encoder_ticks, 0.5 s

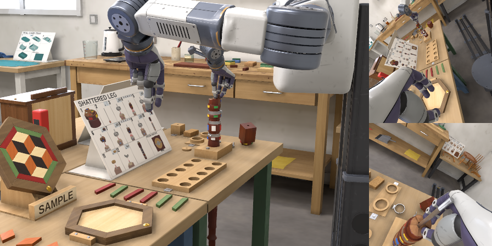R joints 31 95 -58 114 54 -92 149, 327 -596 228, 10 -10 -99, -48 -88 4, 12, tips 15 31 125, 24 59 126, 6 58 126, -10 42 59, -21 40 54. L joints 71 84 -65 111 -56 80 114, 400 331 370, 0 0 -100, 3 100 0, 31, tips 13 -24 124, 21 -74 125, 4 -67 125, -10 -42 57, -22 -41 51. Torso joints 818. Base. Camera 181 1407 587, 13 -96 -23, -99 -14 0
2401,3130,1390,3341,2661,999,3746,12,15,31,125,24,59,126,6,58,126,-10,42,59,-21,40,54,2854,3001,1305,3312,1406,2957,3346,31,13,-24,124,21,-74,125,4,-67,125,-10,-42,57,-22,-41,51,818,0,0,2048

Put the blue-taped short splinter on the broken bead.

2401,3129,1391,3340,2661,998,3746,22,14,22,125,24,60,126,6,58,125,-10,43,59,-21,40,54,2854,3000,1305,3311,1406,2957,3345,31,13,-24,124,21,-74,125,4,-67,125,-10,-43,57,-21,-41,52,818,0,0,2048
